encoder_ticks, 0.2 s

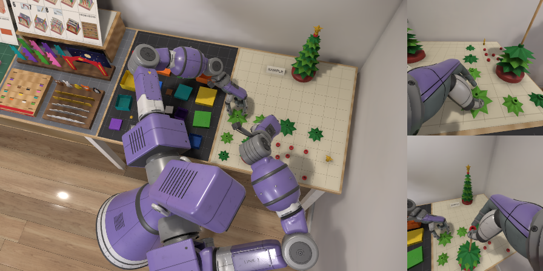R joints 127 13 -75 114 70 -74 93, 402 176 305, -16 42 -89, 93 36 0, 5, tips 16 31 125, 16 58 127, 6 44 68, -10 41 61. L joints 67 94 -71 99 152 -40 -46, 384 356 46, -19 -54 -82, -94 33 0, 22, tips 15 -21 125, 16 -72 126, 7 -44 74, -10 -40 66. Torso joints 392. Base. Camera 191 -259 1437, 2 37 -93, 96 -25 -8
3498,2196,1199,3344,2840,1205,3106,5,16,31,125,16,58,127,6,44,68,-10,41,61,2812,3120,1243,3179,3775,1588,1524,22,15,-21,125,16,-72,126,7,-44,74,-10,-40,66,392,0,0,2048

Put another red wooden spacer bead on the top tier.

3474,2199,1180,3360,2807,1215,3118,0,16,37,124,16,50,124,6,44,69,-10,41,61,2812,3120,1243,3179,3775,1588,1524,22,16,-21,125,16,-72,125,7,-44,74,-10,-40,66,392,0,0,2048
